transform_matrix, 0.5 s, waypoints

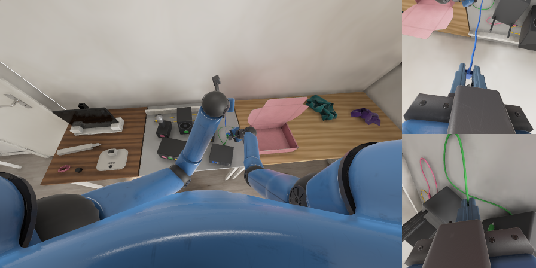R 570 -254 77, 40 38 -83, -74 -41 -54, 3. L 489 -145 513, 58 -34 -73, 27 94 -22, 16. Base. Camera 96 -6 973, 49 -4 -87, -8 -100 0
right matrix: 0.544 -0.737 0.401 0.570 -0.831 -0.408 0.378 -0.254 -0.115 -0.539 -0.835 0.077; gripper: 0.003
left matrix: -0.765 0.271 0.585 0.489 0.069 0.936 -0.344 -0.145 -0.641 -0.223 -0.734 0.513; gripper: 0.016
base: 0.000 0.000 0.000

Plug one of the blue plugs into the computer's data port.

right matrix: 0.491 -0.715 0.497 0.590 -0.854 -0.507 0.114 -0.308 0.171 -0.480 -0.860 0.057; gripper: 0.000
left matrix: -0.667 0.261 0.698 0.510 0.048 0.950 -0.309 -0.122 -0.744 -0.172 -0.646 0.556; gripper: 0.000
